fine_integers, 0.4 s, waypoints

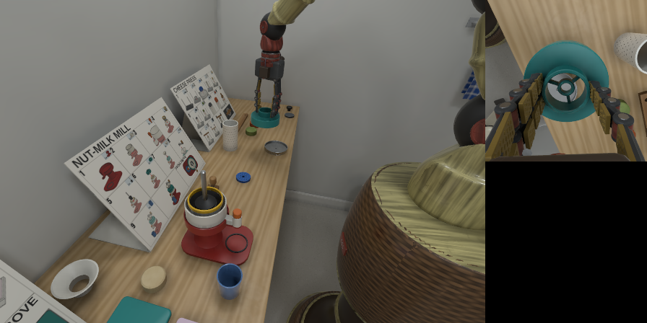R 473 -423 215, -1 -1 -100, 94 -35 -1, 56. Base. Camera 412 451 574, 13 -81 -57, -98 -18 3
47284,-42277,21531,-25840,-17865,195,5610,0,0,0

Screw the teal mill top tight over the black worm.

49508,-28578,26265,-21174,-23109,114,4980,1,0,0
